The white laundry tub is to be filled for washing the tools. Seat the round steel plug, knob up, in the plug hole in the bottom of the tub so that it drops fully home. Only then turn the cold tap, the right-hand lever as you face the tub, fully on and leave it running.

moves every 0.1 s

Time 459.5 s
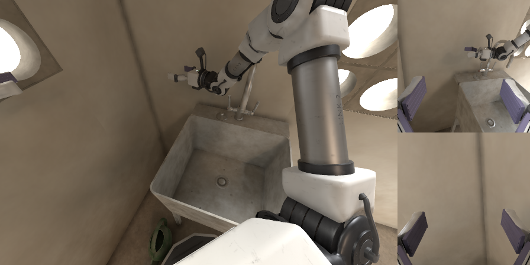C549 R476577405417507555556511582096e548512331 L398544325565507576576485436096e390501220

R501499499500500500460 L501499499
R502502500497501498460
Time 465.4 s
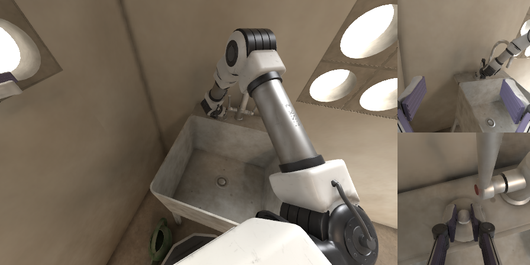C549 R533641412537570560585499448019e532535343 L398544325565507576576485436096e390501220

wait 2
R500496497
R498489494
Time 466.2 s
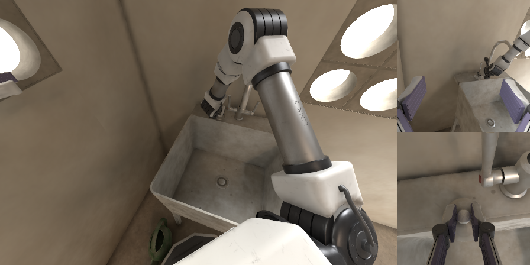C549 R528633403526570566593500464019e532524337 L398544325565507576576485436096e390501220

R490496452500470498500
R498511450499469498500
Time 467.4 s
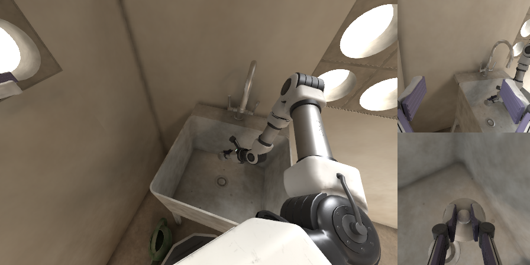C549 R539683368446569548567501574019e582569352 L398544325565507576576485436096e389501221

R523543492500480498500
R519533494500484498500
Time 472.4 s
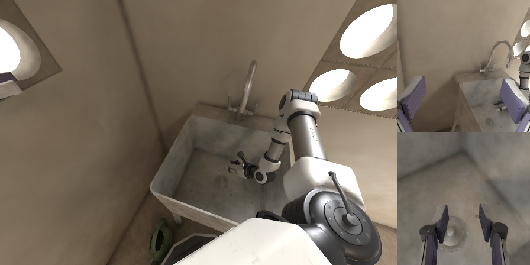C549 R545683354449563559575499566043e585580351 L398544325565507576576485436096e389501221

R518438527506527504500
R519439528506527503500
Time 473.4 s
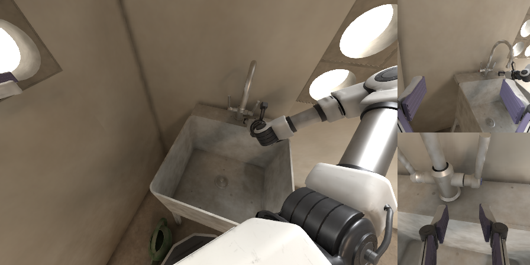C549 R567628388508550586599508486043e619549327 L398544325565507576576485436096e389501221

R528461543502516507500
R523470540501511505500
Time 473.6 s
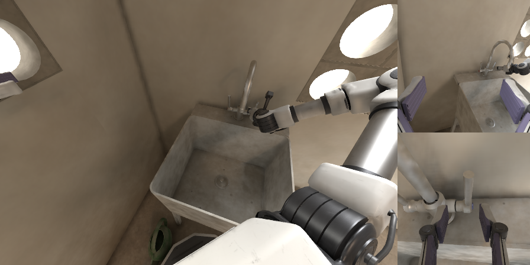C549 R572621397514550585596513477043e621546324 L398544325565507576576485436096e389501221

R517478534
R511485524501502500500
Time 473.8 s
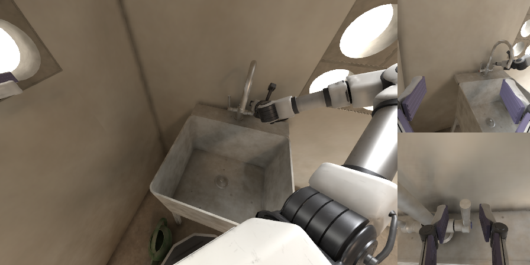C549 R575618403516550585596514474043e620543324 L398544325565507576576485436096e389501221

R507491515
R504494507
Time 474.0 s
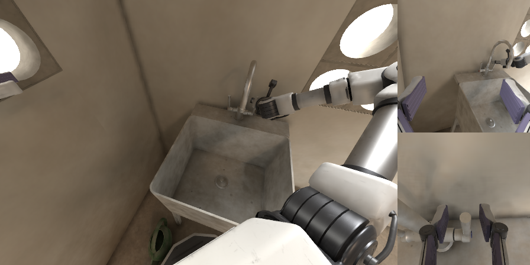C549 R576616406516550585596513474043e619542324 L398544325565507576576485436096e389501221

R502497502
hold
hold
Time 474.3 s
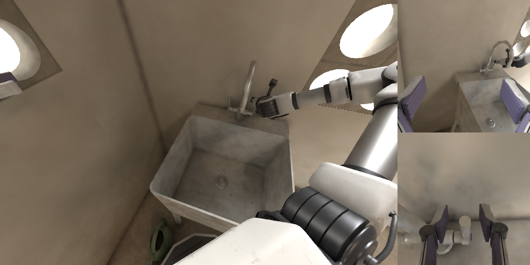C549 R576616407516550585596514474043e619542324 L398544325565507576576485436096e389501221

R500499499500500500460
R500498499500500500460
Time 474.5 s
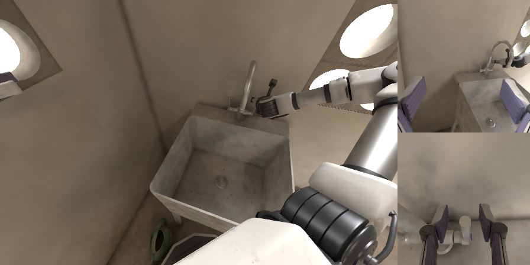C549 R576616407516550585596514474037e619542324 L398544325565507576576485436096e389501221

R500498498500500500463
hold
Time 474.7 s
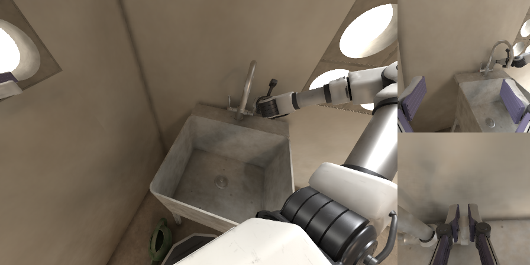C549 R576616407516550585596513474012e619542324 L398544325565507576576485436096e389501221

R499498498
hold
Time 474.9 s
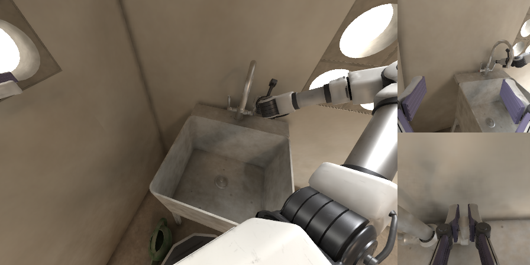C549 R576616407516550585596513474012e619542324 L398544325565507576576485436096e389501221

R498498495501500501500
R497499489502500502500
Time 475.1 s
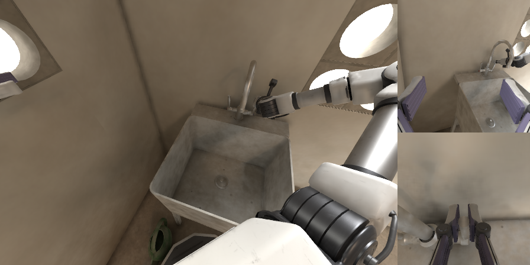C549 R576616406517550585596513474012e619542323 L397544325565507576576485436096e389501220

R494501481502500503500
R491504474501500505500
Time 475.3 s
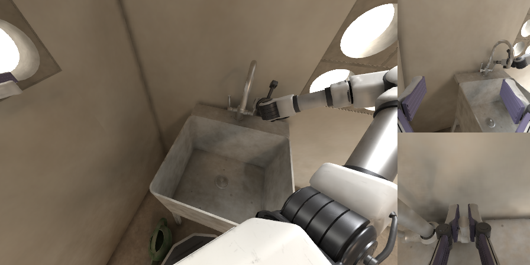C550 R576616404516548586596514474012e621544322 L398544325565507576576485436096e389501220

R490508471500499505500
R490512472500498505500
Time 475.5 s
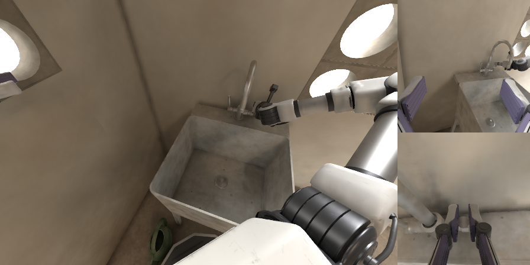C549 R574618399515547587595516475013e624548321 L398544325565507576576485436096e389501220

R491516474499498505500
R491520476499497505500
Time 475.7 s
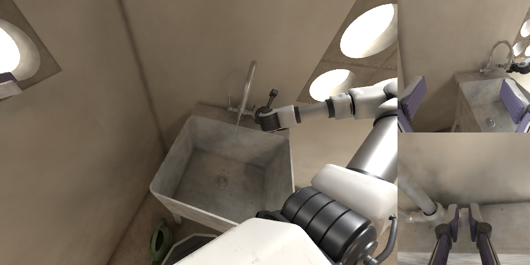C549 R573620395514546588595518476014e625551321 L398544325565507576576485436096e389501220

R492524479499496506500
R493527482499496505500
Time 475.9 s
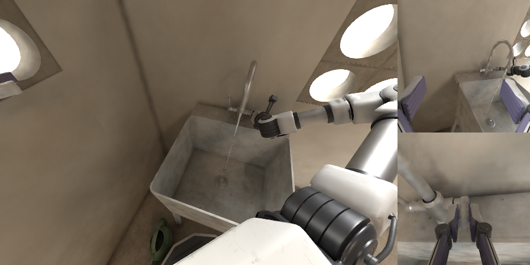C549 R572624391512547588595520477014e627555321 L398544325565507576576485436096e389501221

R495527487499496504500
R496525491499496502500
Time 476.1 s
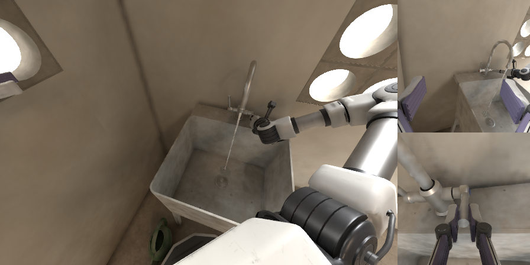C549 R571629389509546588595521479013e625555324 L398544325565507576576485436096e389501221

R497520495499496502500
R498516497 L501499499
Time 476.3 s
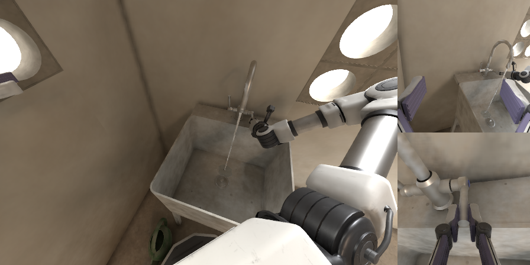C549 R570633388508546588596522480013e622555326 L398544326565507576576485436096e389501221

R499512498498497502500
hold
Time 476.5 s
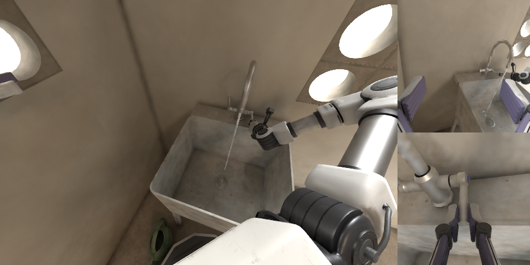C549 R570635388506546589596523482013e622555327 L398544325565507576576485436096e389501221

hold
L500500501
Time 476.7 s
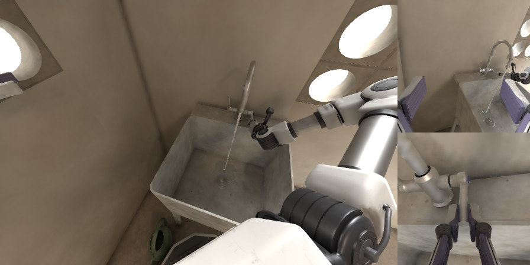C549 R570635388506546589596523482013e622556327 L398544326565507576576485436096e389501222

hold
hold
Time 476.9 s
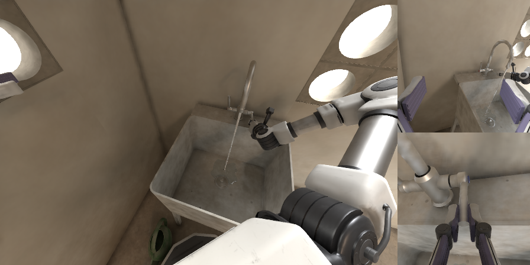C549 R570635388506546589596523482013e622556327 L397544326565507576576485436096e389501222

R499505499498499501535
hold
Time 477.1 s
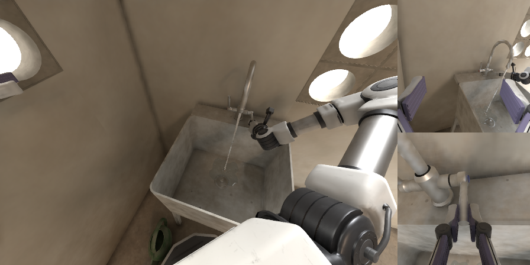C549 R570636387506547588596523482018e622556327 L397544326565507576576485436096e389501222

R500502500
hold
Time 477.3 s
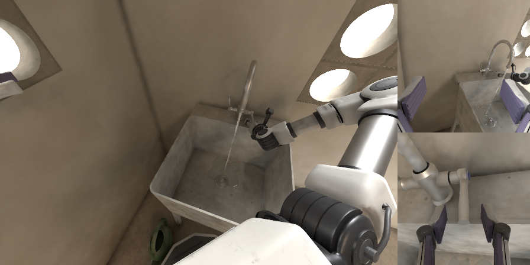C549 R570636387505547588596523482048e622556326 L398544326565507576576485436096e389501221

R501496496 L500499496
R501487493501501500500 L500499497
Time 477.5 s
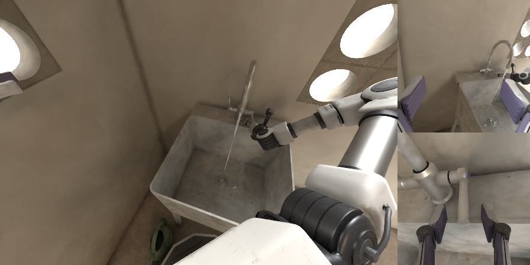C549 R570636387505547588596523482048e623556326 L398544325565507576576485436096e389501221

R501476489502502499500
R504464488506505498500
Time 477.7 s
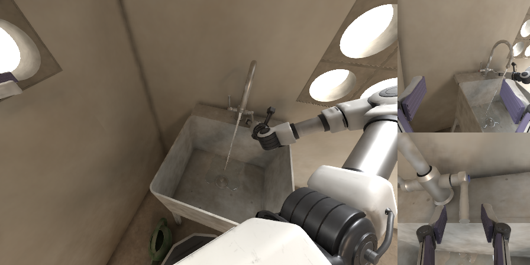C549 R570632385507547588595523481048e628560321 L398544325565507576576485436096e389501221

R508457490509508497500
R511457494510510497500
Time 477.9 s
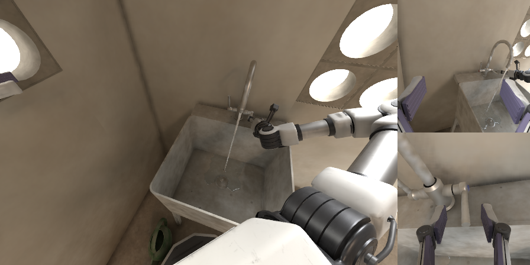C549 R571624383512542590595522477048e631564317 L398544325565507576576485436096e389501221

R511462498509509497500
R509472500507507497500
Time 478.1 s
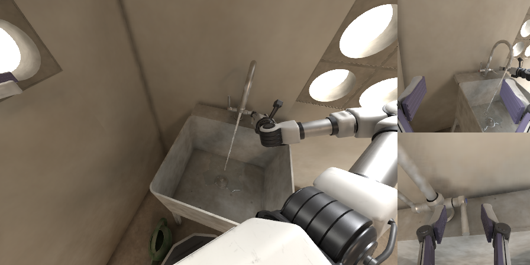C549 R573617383518536591594522473048e632564317 L398544325565507576576485436096e389501221

R507481499505505498500
R504490499
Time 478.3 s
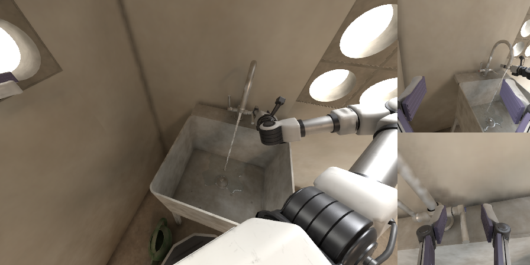C549 R574613383522533592593522470048e631561317 L398544325565507576576485436096e389501221

hold
hold
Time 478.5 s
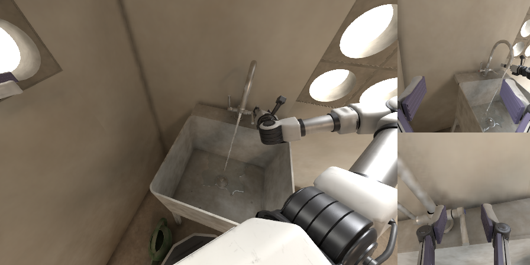C549 R574612383523532592593522470048e631560317 L398544325565507576576485436096e389501221

hold
hold
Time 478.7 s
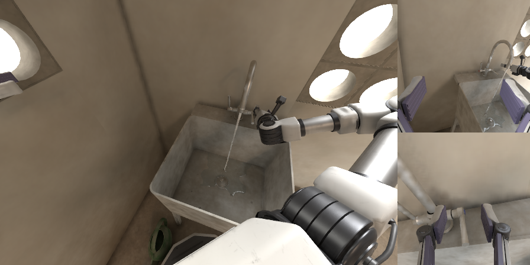C549 R574612383523532592593522469048e631560317 L398544325565507576576485436096e389501221

hold
hold
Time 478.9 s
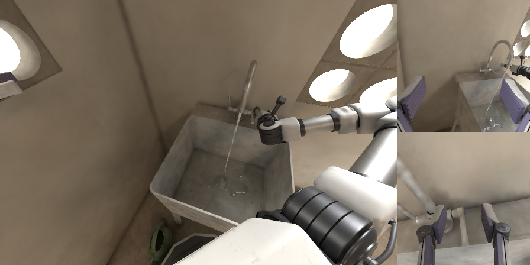C549 R574612383523532592593522469048e631560317 L398544325565507576576485436096e389501221

hold
hold
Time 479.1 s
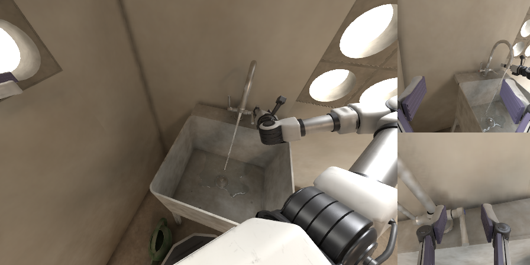C549 R574612383523532592593522469048e631560317 L398544325565507576576485436096e389501221

hold
hold
